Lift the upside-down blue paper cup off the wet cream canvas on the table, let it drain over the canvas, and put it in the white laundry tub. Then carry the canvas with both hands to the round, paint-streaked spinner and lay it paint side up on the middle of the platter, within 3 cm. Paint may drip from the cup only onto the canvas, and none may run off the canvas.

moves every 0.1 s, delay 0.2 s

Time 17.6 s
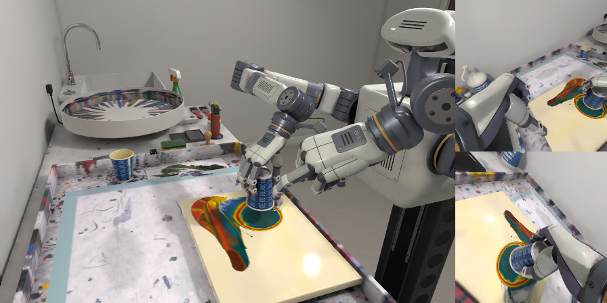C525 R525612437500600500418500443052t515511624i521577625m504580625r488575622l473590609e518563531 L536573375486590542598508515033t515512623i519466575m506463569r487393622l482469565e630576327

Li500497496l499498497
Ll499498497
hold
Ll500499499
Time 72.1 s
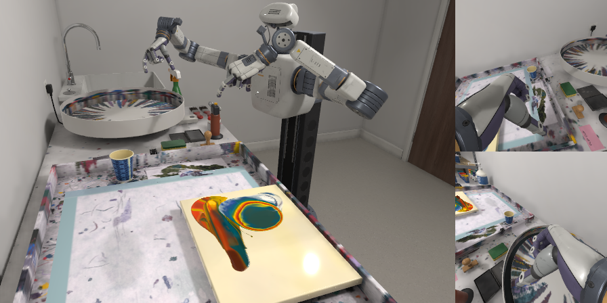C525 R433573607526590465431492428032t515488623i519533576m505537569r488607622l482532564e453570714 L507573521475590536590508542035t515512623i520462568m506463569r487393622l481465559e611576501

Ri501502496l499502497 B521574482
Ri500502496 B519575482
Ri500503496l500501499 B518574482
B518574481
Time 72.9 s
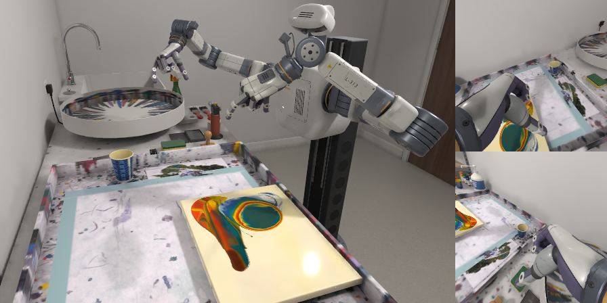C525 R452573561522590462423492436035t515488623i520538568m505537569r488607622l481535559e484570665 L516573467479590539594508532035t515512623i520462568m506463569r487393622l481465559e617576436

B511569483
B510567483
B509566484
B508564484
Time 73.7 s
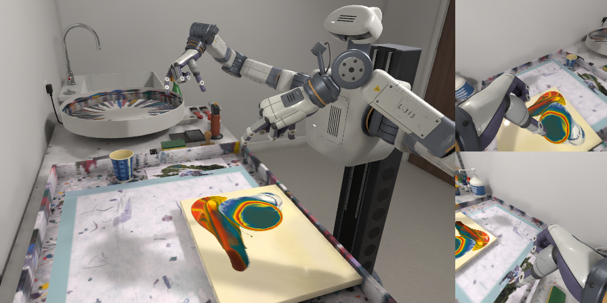C525 R471573520518590460417492444035t515488623i520538568m505537569r488607622l481535559e512570621 L525573421483590541597508523035t515512623i520462568m506463569r487393622l481465559e623576380

B503552487
B503549488
B503546489
B502543490
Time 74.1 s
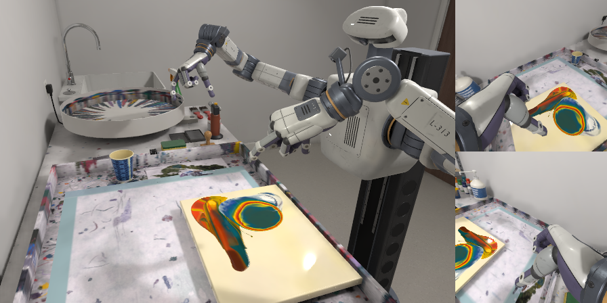C525 R478573505516590459415492447035t515488623i520538568m505537569r488607622l481535559e524570604 L529573403484590541598508519035t515512623i520462568m506463569r487393622l481465559e625576358

B501540490
B500536491
B500533492
B501529493
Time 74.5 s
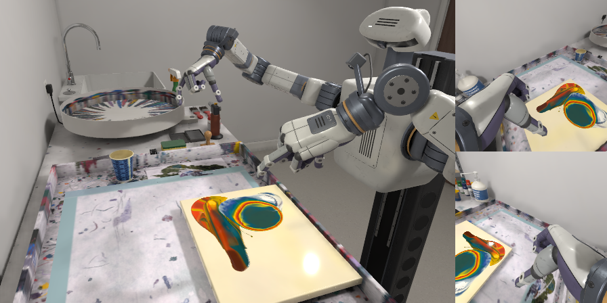C525 R484573493515590459414492450035t515488623i520538568m505537569r488607622l481535559e533570591 L532573390486590542598508516035t515512623i520462568m506463569r487393622l481465559e626576342

B500526493
B499522494
B500518495
B500514497
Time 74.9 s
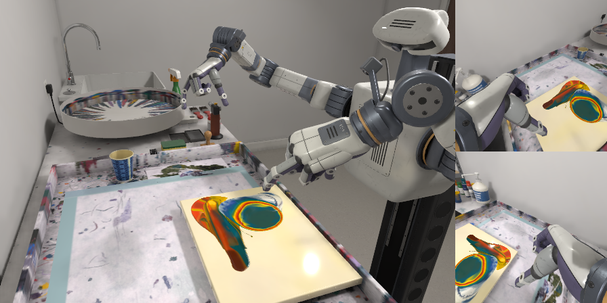C525 R488573485514590459413492452035t515488623i520538568m505537569r488607622l481535559e539570582 L534573381487590542599508514035t515512623i520462568m506463569r487393622l481465559e627576331

B500511497
B500508498
hold
hold
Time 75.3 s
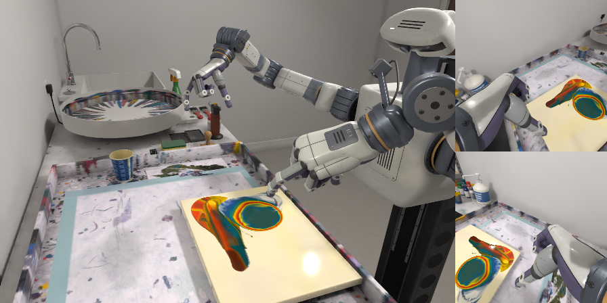C525 R490573481514590458412492453034t515488623i520538568m505537569r488607622l481535559e541570578 L534573377487590542599508513035t515512623i520462568m506463569r487393622l481465559e627576327

hold
hold
hold
hold
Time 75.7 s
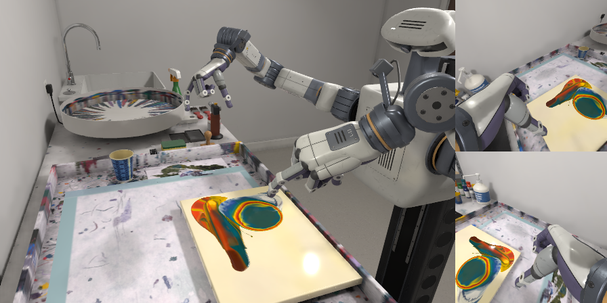C525 R490573482514590458412492453034t515488623i520538568m505537569r488607622l481535559e541570578 L534573377487590542599508513035t515512623i520462568m506463569r487393622l481465559e627576326

hold
hold
R503509498 L502509499
R508519496 L504519498
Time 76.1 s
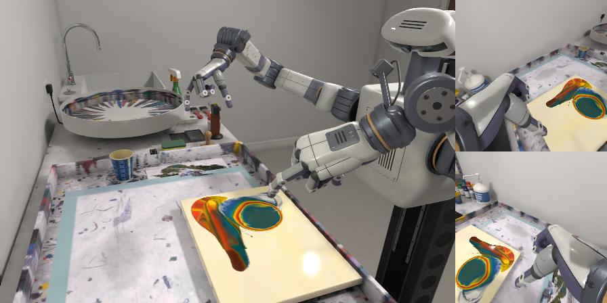C525 R490573481514590458412492453034t515488623i520538568m505537569r488607622l481535559e541570578 L535573377487590542599508513035t515512623i520462568m506463569r487393622l481465559e627576326

R513531494 L507531496
R516538492500499500500 L508539495500499500500
R518546491 L509547494
R519549490 L510550494500499500500
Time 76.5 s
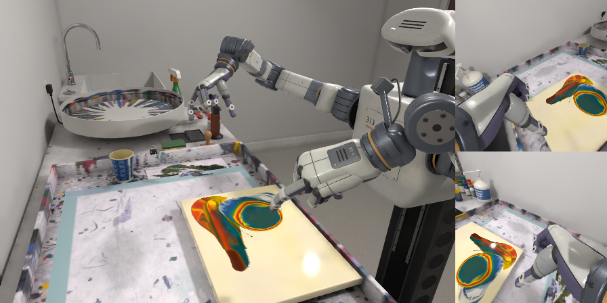C525 R495586479514590459413492452034t515488623i520538568m505537569r488607622l481535559e543574580 L537586375487590542599508514035t515512623i520462568m506463569r487393622l481465559e635579326

R520552490500499500500 L510553494
R519552490 L510553495
R518553491e505511505 L509553495500499500500
R516552492e503509503 L508552495
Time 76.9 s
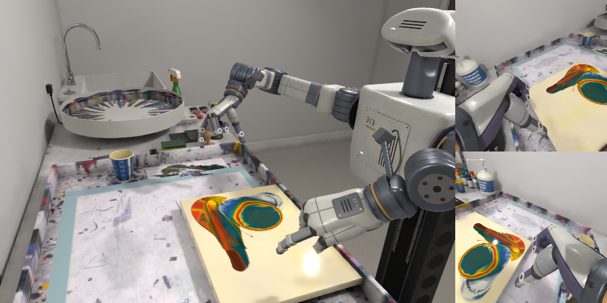C525 R503606475514590459413492451034t515488623i520538568m505537569r488607622l481535559e546580583 L541607373486590542599508515035t515512623i520462568m506463569r487393622l481465559e646583326

R513548494500499500500 L507548496
R510543495 L505541497
R506534497 L503532499
R502525499 L501523500
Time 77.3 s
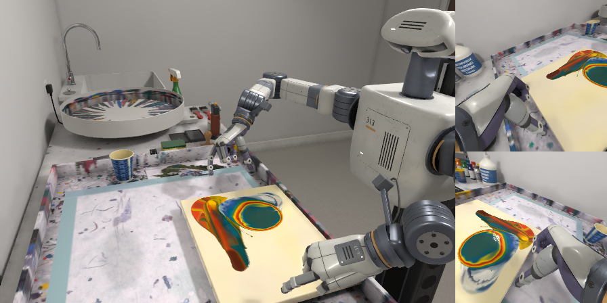C525 R507623473515590459414491450034t515488623i520538568m505537569r488607622l481535559e547584584 L543623372486590542598508515035t515512623i520462568m506463569r487393622l481465559e652584327

R500513500 L500513500
hold
hold
hold
